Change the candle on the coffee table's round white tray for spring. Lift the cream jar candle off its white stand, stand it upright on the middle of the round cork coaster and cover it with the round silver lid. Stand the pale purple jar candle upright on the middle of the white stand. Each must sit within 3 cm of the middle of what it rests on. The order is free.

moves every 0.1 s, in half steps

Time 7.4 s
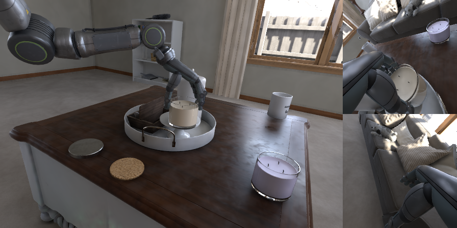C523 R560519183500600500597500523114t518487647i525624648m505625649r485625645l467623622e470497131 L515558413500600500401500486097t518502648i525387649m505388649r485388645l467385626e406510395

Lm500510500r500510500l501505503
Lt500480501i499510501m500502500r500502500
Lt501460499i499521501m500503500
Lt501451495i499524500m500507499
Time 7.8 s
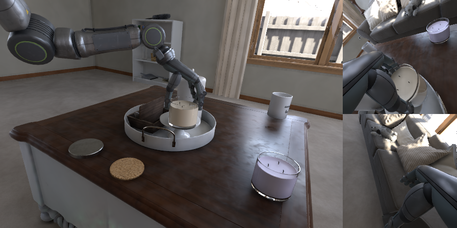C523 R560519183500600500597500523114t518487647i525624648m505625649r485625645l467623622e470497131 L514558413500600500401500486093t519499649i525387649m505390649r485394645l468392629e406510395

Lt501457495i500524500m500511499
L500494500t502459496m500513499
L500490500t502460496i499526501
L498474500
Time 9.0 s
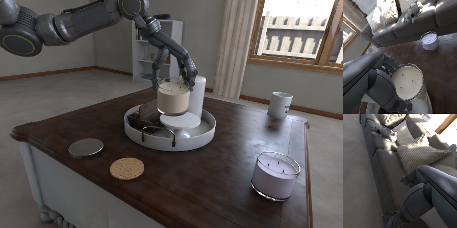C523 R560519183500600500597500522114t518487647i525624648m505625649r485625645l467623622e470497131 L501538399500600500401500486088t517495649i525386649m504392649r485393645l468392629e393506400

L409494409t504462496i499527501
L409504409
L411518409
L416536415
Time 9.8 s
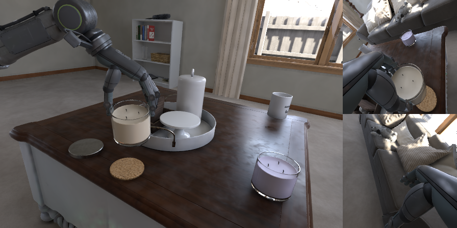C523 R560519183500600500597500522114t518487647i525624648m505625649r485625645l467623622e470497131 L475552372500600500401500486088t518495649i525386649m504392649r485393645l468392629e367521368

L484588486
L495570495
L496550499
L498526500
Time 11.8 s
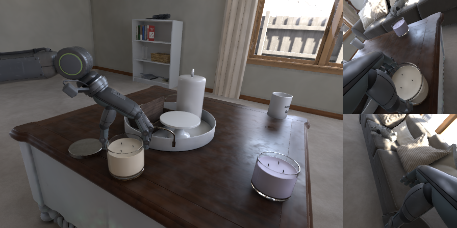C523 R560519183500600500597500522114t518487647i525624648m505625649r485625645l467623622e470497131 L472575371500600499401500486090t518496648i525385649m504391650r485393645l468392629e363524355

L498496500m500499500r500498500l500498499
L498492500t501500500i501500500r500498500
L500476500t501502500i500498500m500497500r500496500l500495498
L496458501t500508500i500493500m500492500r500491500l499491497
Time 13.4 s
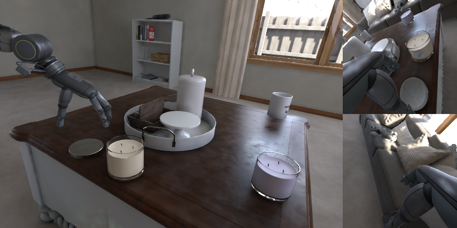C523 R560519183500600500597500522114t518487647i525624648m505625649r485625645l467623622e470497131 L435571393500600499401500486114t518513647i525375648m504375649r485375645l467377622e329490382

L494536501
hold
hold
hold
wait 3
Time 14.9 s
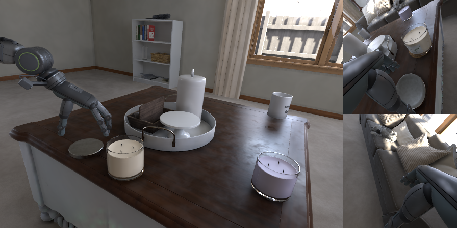C523 R560519183500600500597500522114t518487647i525624648m505625649r485625645l467623622e470497131 L435580393500600500401500486114t518513647i525375648m504375649r485375645l467377622e331497376

L500560502
L500552502
L500540500
L498530500
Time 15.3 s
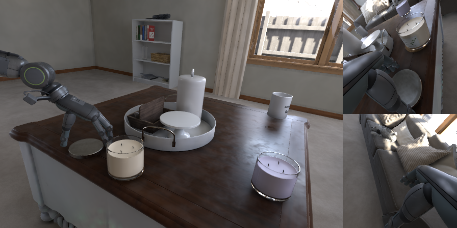C523 R560519183500600500597500522114t518487647i525624648m505625649r485625645l467623622e470497131 L435589393500600500401500486114t518513647i525375648m504375649r485375645l467377622e334502371

L498518500
hold
hold
hold
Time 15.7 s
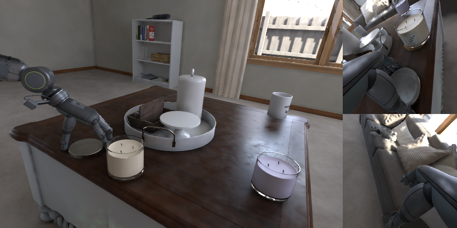C523 R560519183500600500597500523114t518487647i525624648m505625649r485625645l467623622e470497131 L435592393500600500401501486114t518513647i525375648m504376649r485375645l467377622e335504370

Lm501500501
hold
Lm501499501
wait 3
Lt500491501i500508501m500503500r500504500l500502501
Lt500490501i500511501m500506499r500507500l500505503
Lt500492501m500510500r500509500l500507504
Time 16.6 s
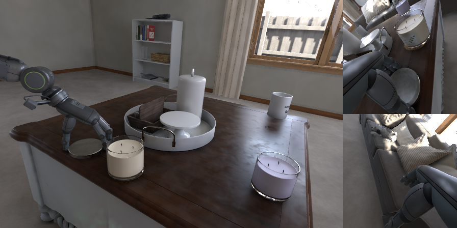C523 R560519183500600500597500522114t518487647i525624648m505625649r485625645l467623622e470497131 L435592393501600500401501486108t518506648i525383649m505377649r485379645l467379624e335504369

Lt500499500i500501500m500512500r500510500l500507503
Lt500494501i500503501m500500501r500506500
Lt500488502i500507502
Lt500483502i499510502m500498501
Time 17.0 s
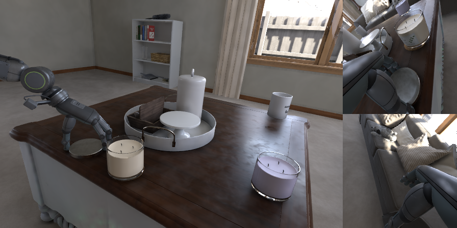C523 R560519183500600500597500523114t518487647i525624648m505625649r485625645l467623622e470497131 L435592393501600500401501486104t518504648i525383649m505382649r485388645l468390629e335504370

Lt500484502i499511502m500501501
L500492500i499512501
L500474500t501486501
L500448500m500502500
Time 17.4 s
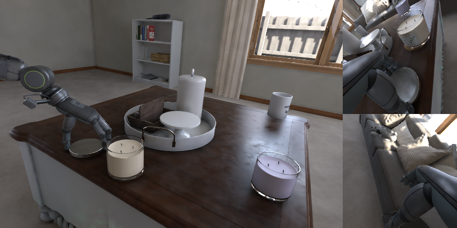C523 R560519183500600500597500522114t518487647i525624648m505625649r485625645l467623622e470497131 L435590393500600500401500486103t517503648i525383649m505382650r485388645l468391629e334503370

L500418500
L505398495500502500500
L517386487500504500500
L534390475500506500500
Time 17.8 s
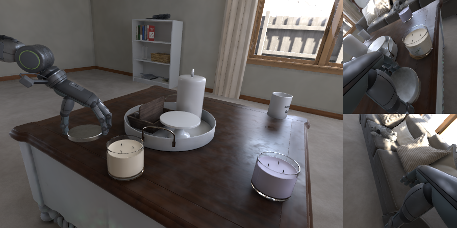C523 R560519183500600500597500522114t518487647i525624648m505625649r485625645l467623622e470497131 L436574392500600500401500487103t518503648i525383649m504382649r485388645l468391629e331494378

L555402463500506500500
L574424450498506500500
L588446441498506500500
L598470435500506500500
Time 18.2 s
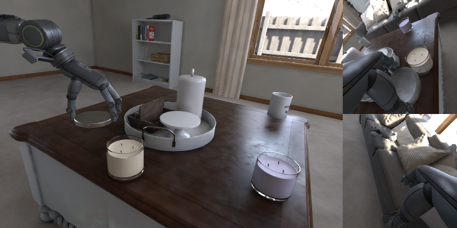C523 R560519183500600500597500522114t518487647i525624648m505625649r485625645l467623622e470497131 L448560385500600500400500490103t518503648i525383649m504382649r485388645l468391629e337498382

L600486433500506500500
L596498435500506500500
L586504441
L572506452500504500500
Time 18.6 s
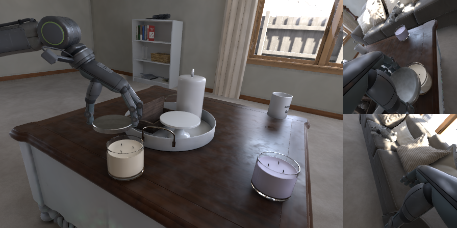C523 R560519183500600500597500523114t518487647i525624648m505625649r485625645l467623622e470497131 L463559375500600501400500493103t518503648i525383649m504382649r485388645l468391629e355516369

L555504463
L536502475
hold
hold
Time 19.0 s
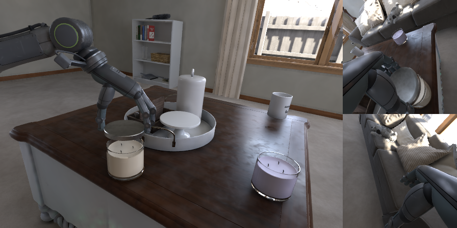C523 R560519183500600500597500522114t518487647i525624648m505625649r485625645l467623622e470497131 L473560368499600501400499495103t518503648i525383649m504382649r485388645l468391629e364523362

L500500500
hold
Lt502486502
hold
L498500500
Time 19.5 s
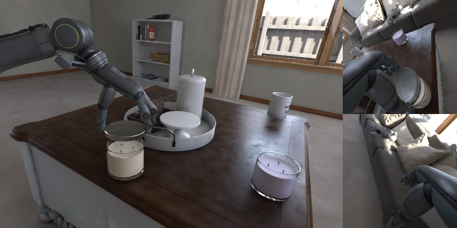C523 R560519183500600500597500522114t518487647i525624648m505625649r485625645l467623622e470497131 L473560368500600500400500495103t518503648i525383649m504382649r485388645l468391629e365523362

L496510499
L497522497
L497530497
L497530497
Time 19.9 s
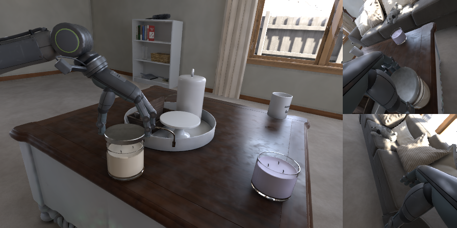C523 R560519183500600500597500522114t518487647i525624648m505625649r485625645l467623622e470497131 L473562368500600500400500495103t519503648i525383649m504382649r485388645l468391629e364523359

L496528499
L498526500
L498524500
L498522500
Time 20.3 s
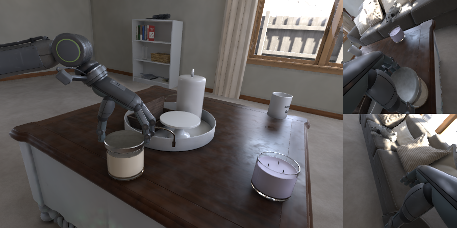C523 R560519183500600500597500523114t518487647i525624648m505625649r485625645l467623622e470497131 L472568367500600500400500495103t519503648i525383649m504382649r485388645l468390629e364524356

L498518500
L498516502
L500510502t499486501i500513502m500501500
hold
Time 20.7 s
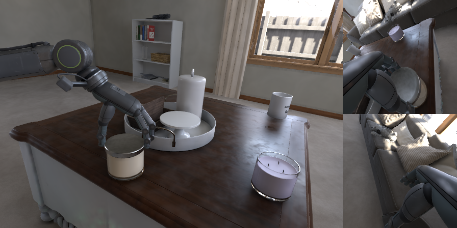C523 R560519183500600500597500522114t518487647i525624648m505625649r485625645l467623622e470497131 L472571367500600500400500495103t519503648i525383649m504382649r485388645l468390629e363524355

hold
Lt500489501i499509502l500497499
L498504500t500496501i500503501m500501500l500499500
L498502500t501500500i499500500m500499500
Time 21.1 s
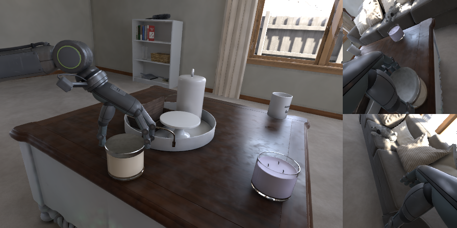C523 R560519183500600500597500522114t518487647i525624648m505625649r485625645l467623622e470497131 L473571367500600500400500495103t518503648i526383649m504382649r485388645l468389628e363524355

Lt500501500i500499500r500499500
L498498502m500499500r500498500l500499500
L498494502t500501500i500499500m500498500
L498478502t500503500i500498500m500497500r500496500l500497499
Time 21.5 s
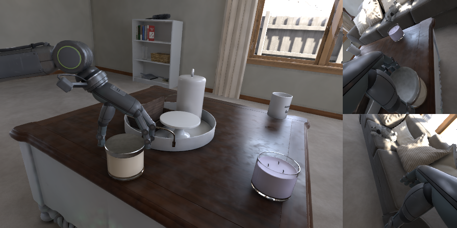C523 R560519183500600500597500522114t518487647i525624648m505625649r485625645l467623622e470497131 L472571367500600500400500495107t518505648i526380649m504380649r485386645l468390628e363524355

L502460500t500507499i500497500m500495500r500491500l500493497
L523438497t500507499i500497500r500491500l499491496
L550426494i500497500r500493500l499491496
L584434491l499494497
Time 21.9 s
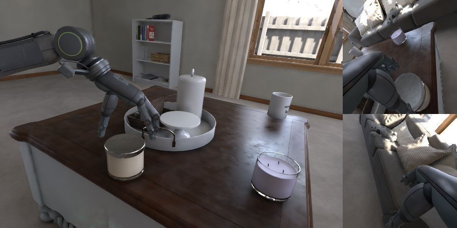C523 R560519183500600500597500522114t518487647i525624648m505625649r485625645l467623622e470497131 L476562367500600500400500494114t518513647i526376648m504375649r485376645l467381624e368525358

L609454488l500496498
L626474484i499500500
L630488483
L632496483
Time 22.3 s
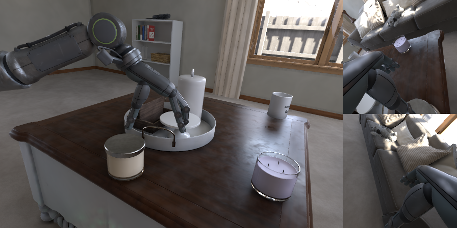C523 R560519183500600500597500523114t518487647i525624648m505625649r485625645l467623622e470497131 L497556365499600500400499495114t518513647i525375648m504375649r485375645l467377622e391529358

L632500483
L632502483
L632502483
L632504485
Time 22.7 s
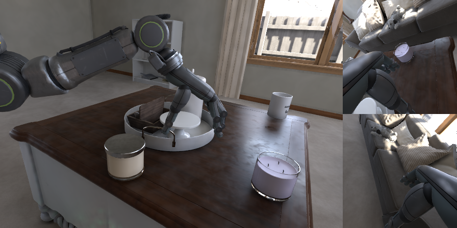C523 R560519183500600500597500522114t518487647i525624648m505625649r485625645l467623622e470497131 L520557362499600500400499495114t518513647i525375648m504375649r485375645l467377622e415529354

L632504485
L632504485
L632502483
L630502483
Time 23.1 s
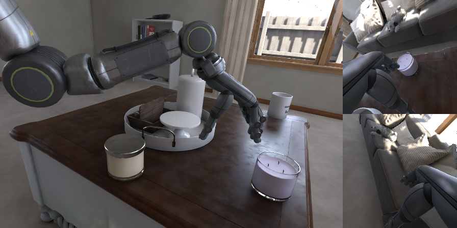C523 R560519183500600500597500522114t518487647i525624648m505625649r485625645l467623622e470497131 L544558359499600500400499495114t518513647i525375648m504375649r485375645l467377622e437524351

L628504486
L619504487
L604502490
L584502491
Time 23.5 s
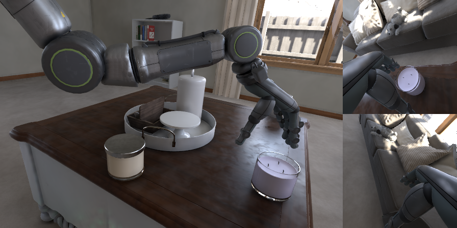C523 R560519183500600500597500523114t518487647i525624648m505625649r485625645l467623622e470497131 L566559356498600500400498495114t518513647i525375648m504375649r485375645l467377622e456515350

L560500495
L535500497
hold
hold
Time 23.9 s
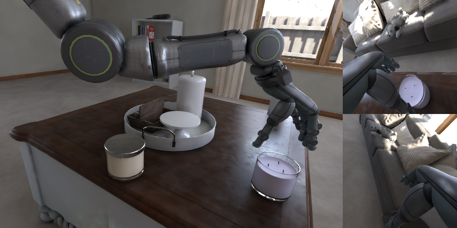C523 R560519183500600500597500523114t518487647i525624648m505625649r485625645l467623622e470497131 L574559356499600500400499495114t518513647i525375648m504375649r485375645l467377622e464510350

hold
hold
hold
L498518502
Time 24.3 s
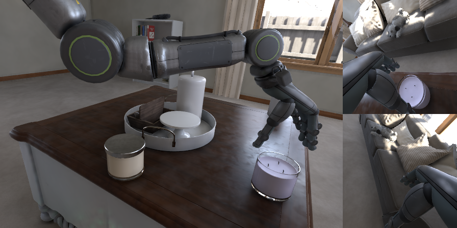C523 R560519183500600500597500522114t518487647i525624648m505625649r485625645l467623622e470497131 L574559356500600500400500495114t518513647i525375648m504375649r485375645l467377622e464510349

L499538504
L497562503
L499570504
L498568502
